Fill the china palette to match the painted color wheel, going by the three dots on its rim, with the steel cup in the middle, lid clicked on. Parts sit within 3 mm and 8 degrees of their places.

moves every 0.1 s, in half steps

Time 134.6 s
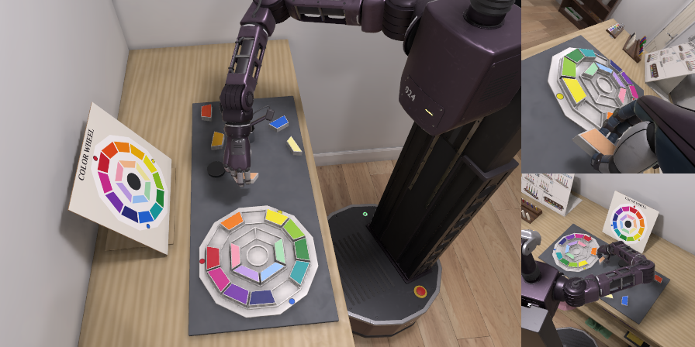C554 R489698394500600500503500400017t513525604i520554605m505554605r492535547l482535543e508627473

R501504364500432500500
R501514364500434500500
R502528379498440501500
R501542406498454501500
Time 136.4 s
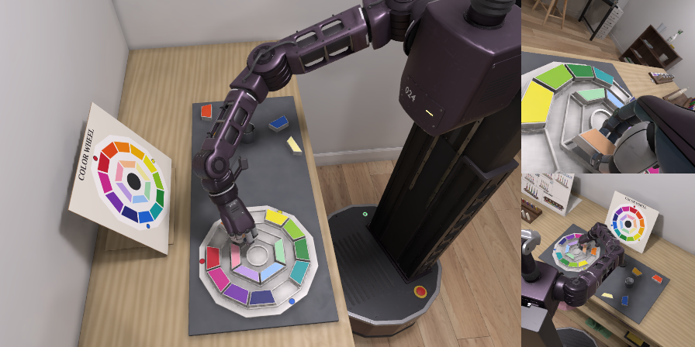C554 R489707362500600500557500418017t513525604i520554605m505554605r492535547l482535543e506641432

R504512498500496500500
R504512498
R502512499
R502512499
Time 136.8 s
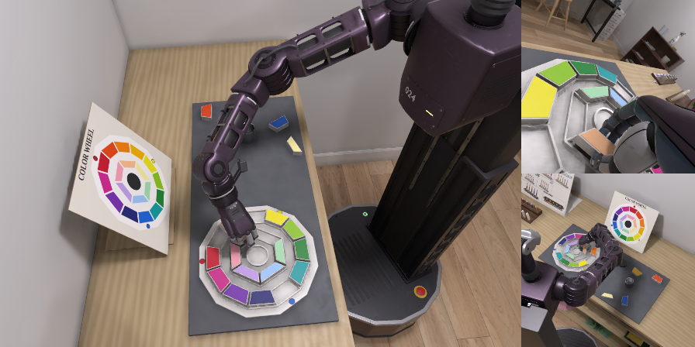C554 R489709362500600500558500419017t513525604i520554605m505554605r492535547l482535543e507642430

R504512498e501500493
R504512498
R502508499
hold
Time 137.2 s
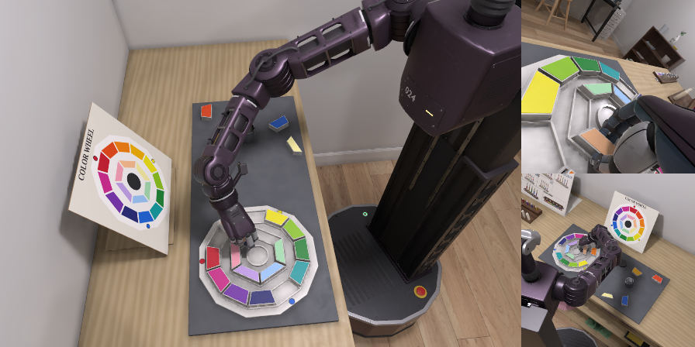C554 R489712361500600500558500419017t513525604i520554605m505554605r492535547l482535543e507643429

hold
R502502499t500507498i499497499m500497499
R502504499t500501500i500499500m500499500
Rt500498500i500502500m500502500
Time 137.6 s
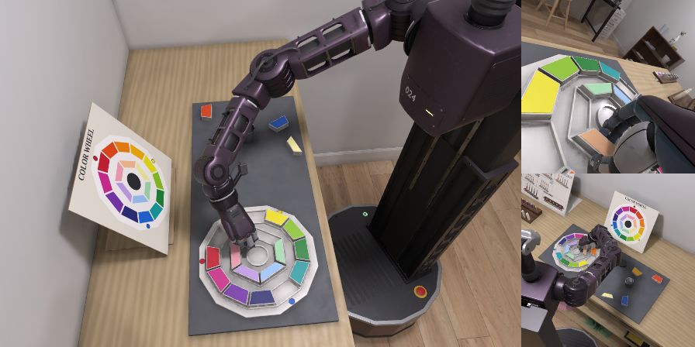C554 R489712361500600500558500419019t513523604i520555605m505554604r492535547l482535543e507643429

R502500499t500496500i500504500m500504500
R502484499t500491500i500510500m500510501r500500501l500500501
R502466504500502500500t500487500i500514500m500516501r500499503l500499503
R493458528500516500500t500490500i500510500m500511501r500498506l501498505
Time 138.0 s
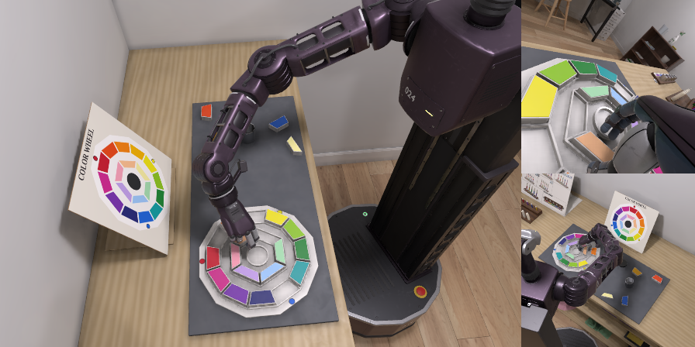C554 R489708362500600500557500418040t513513605i520566605m505566605r492535549l481534544e506641431

R486464558500532500500t500495500i500504500m500505500l500499503
R477478591500550500500
R470490612500562500500r500501503l500500501e501468635
R467498625500570500500r500500503l501499503e513466638
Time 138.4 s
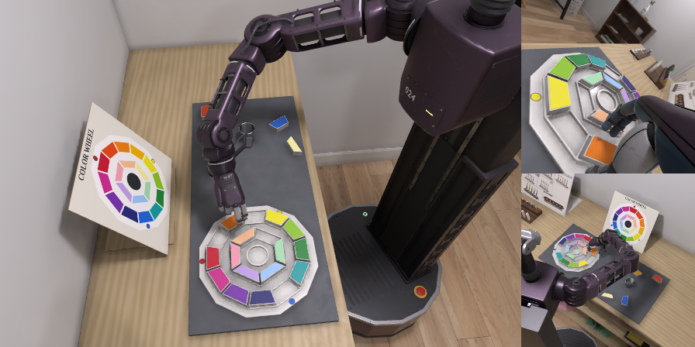C554 R483704380500600500526500403045t513511605i520568605m505568605r492534554l482533547e504636452

R467500625500570500500e519462622
R467500625500570500500
R467498625500570500500
R467498625499570498500
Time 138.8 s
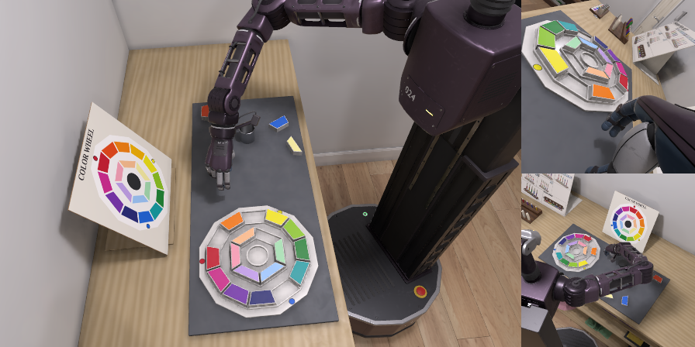C554 R476704404499600500480500402045t513511605i520568605m505568605r492533556l482532550e509629474

R467500625499570498500
R467500625500572500500
R467500625502572499500
R467498625500572500500
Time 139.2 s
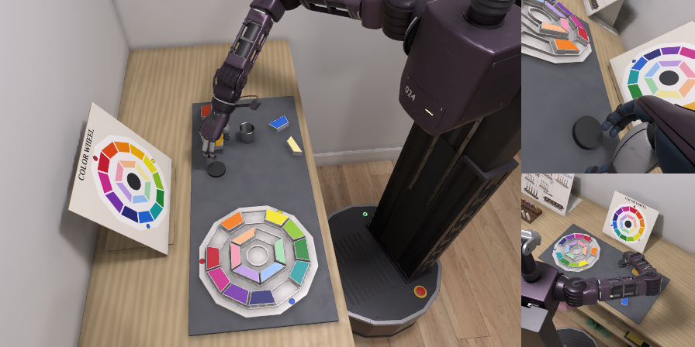C554 R469704429500600500437500422045t513511605i520568605m505568605r492533556l482532550e517625490

R466498623500570500500
R464498624500570500500
R463500626502572499500
R465500626503572501500
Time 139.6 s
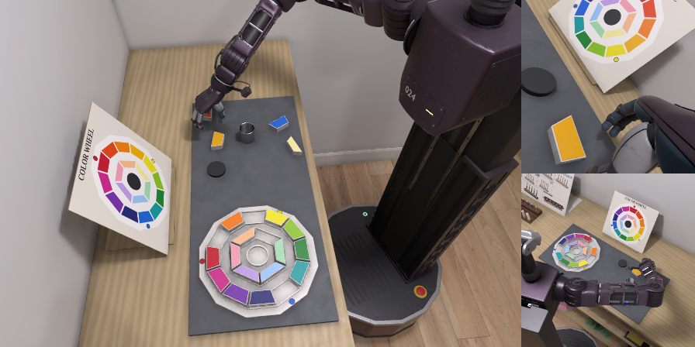C554 R462704453500600500409500459045t513511605i520568605m505568605r492533556l482532550e526625499

R467502620503570501500
R472514598501558502500e504500505
R480528569500540500500
R489524537500522500500
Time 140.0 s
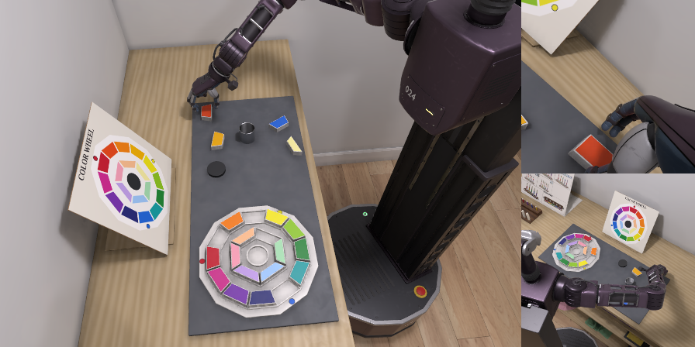C554 R457708471500600500400500493045t513511605i520568605m505568605r492533556l482532550e528625501

hold
hold
hold
hold
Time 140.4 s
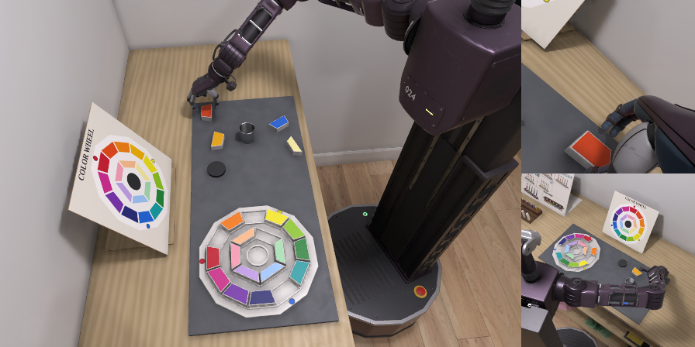C554 R457709472500600500400500495045t513511605i520568605m505568605r492533556l482532550e528626501

R501520497500498500500
R499536498500496500500
R500532500
hold
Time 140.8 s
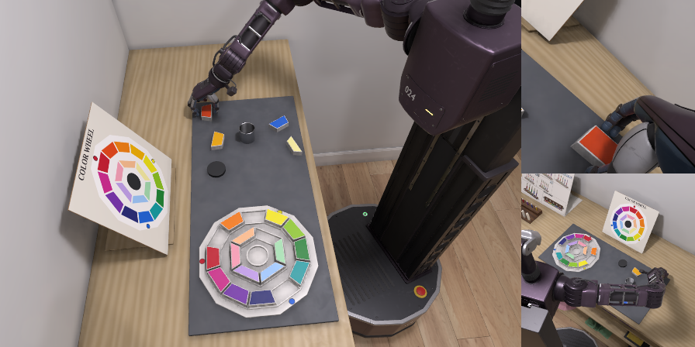C554 R456714472500600500400500493045t513511605i520568605m505568605r492533556l482532550e526628499

hold
hold
hold
Rt500506500i500494500m500494500
Rt500512500i500488500m500488500
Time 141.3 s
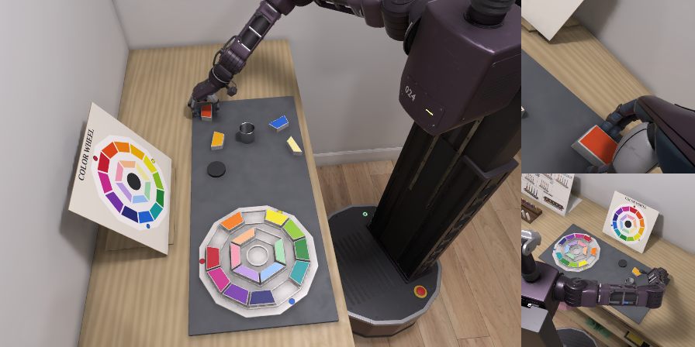C554 R456714472500600500400500493045t513511605i520568605m505568605r492533556l482532550e526628499

Rt500512500i500488500m500488500
Rt500503500i500499500m500499500
Rt501507498i499498499m500499499r500501498l500501499
Rt501512497i499496499m500497498r500500497l500500498
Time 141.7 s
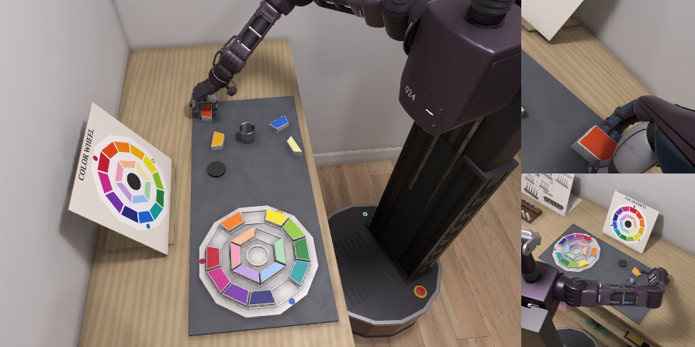C554 R456714472500600500400500493030t513518605i520560606m505561605r492534555l482532549e526628499

Rt501513497i499494499m500494498l501500498
R501496497t501512497i499491498m500493498r500500498l501500498
R501492497m500492498r500500498l501500498
R501468497t501512497r500500498l500500498
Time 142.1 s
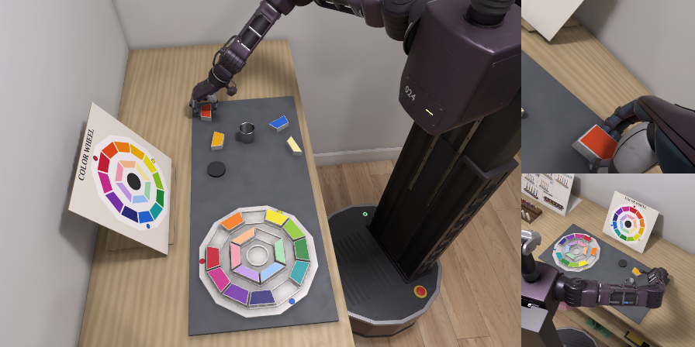C554 R456713472500600500400500493027t513520604i520560605m505560605r492534552l483533547e526628499

R502446495500496500500m500494498r500500498l500500498
R509442473501480502500
R517456447500460500500t501514497i500493499r500500498l500501498
R525478417500440500500
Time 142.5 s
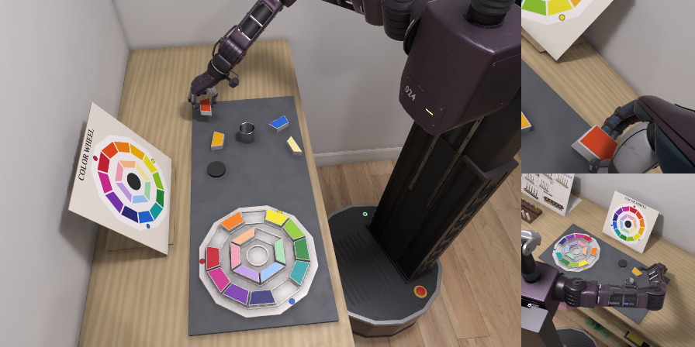C554 R458704467500600500402500481027t513519604i520559605m505559605r492534550l483533545e529624502

R527492398500424500500
R530498388500416500500r499501498l500501499
R531498385500414500500
R533498384500414500500
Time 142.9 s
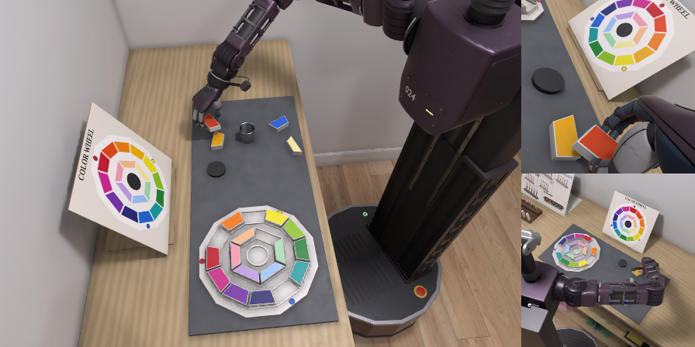C554 R463703448500600500424500434027t513519604i520559606m506559605r492534548l482534543e524624498

R533500384500414500500
R533500384499414498500
R533500384497412499500
R531498385498412501500e452530423
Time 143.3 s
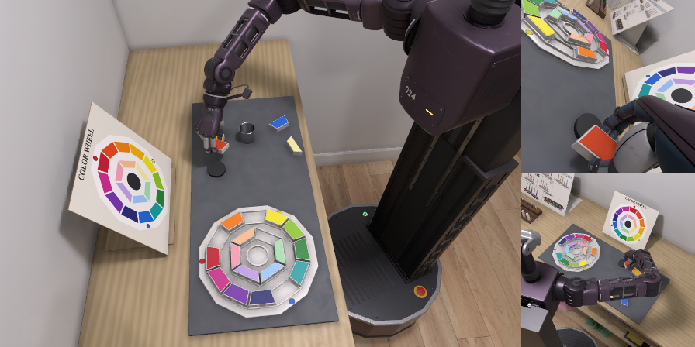C554 R469703426500600500472500404027t513519604i520559606m506559605r491534548l482534543e516628488

R532498387498414501500e451526412
R531498385500414500500
R531502390500416500500
R526520410500432500500
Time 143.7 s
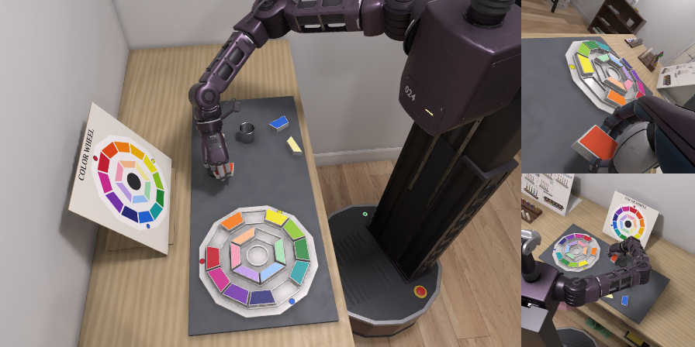C554 R475703404500600500529500404027t513519604i520559606m506559605r491534548l482534543e508634469

R521538437500452500500
R513546467500474500500
R506542486
R503530496
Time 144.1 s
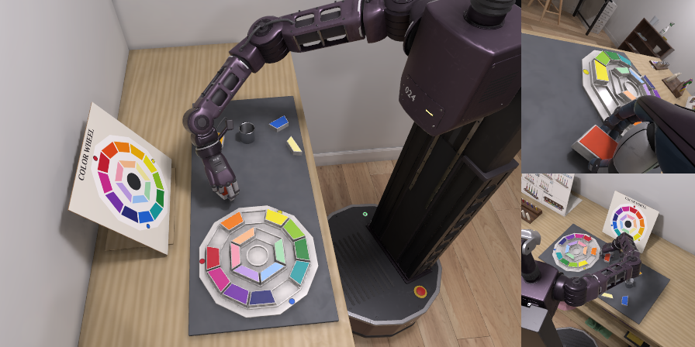C554 R477710396501600500550499413027t513519604i520559606m506559605r491534548l482534543e506640456

R502518499
hold
R502502499501500502500
hold
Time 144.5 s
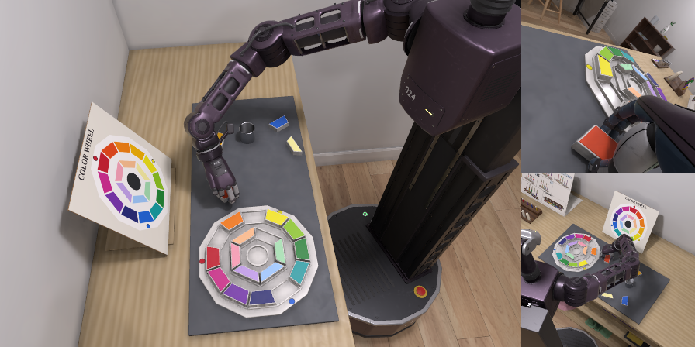C554 R477714395500600500550499413027t513519604i520559606m506559605r491534548l482534543e507642455

hold
hold
Rt501507499i499496499m500497499r500501500
R503500501t501500500i500499500m500499500r500500499
